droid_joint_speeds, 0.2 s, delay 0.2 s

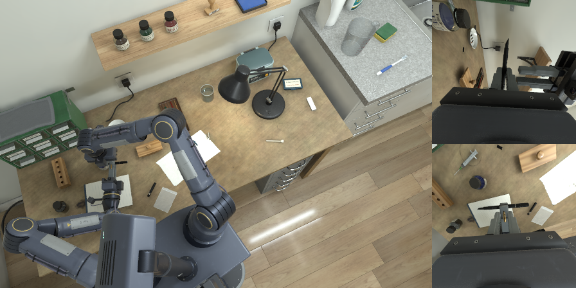R joints -12 55 32 79 -45 71 87, 493 38 194, 0 0 -100, -49 -87 0, 16. L joints 27 72 25 126 143 77 43, 496 36 153, 87 -49 0, 0 0 100, 9. Torso joints 526. Base. Camera -122 -101 1416, 32 -20 -92, -57 -82 -2

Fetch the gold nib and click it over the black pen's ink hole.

[0.02, 0.07, -0.03, 0.04, -0.05, -0.10, -0.08, 0.89, 0.00, 0.00, 0.00, 0.00, 0.00, 0.00, 0.00, 1.00, 0.000, 0.000, 0.000, 0.00]
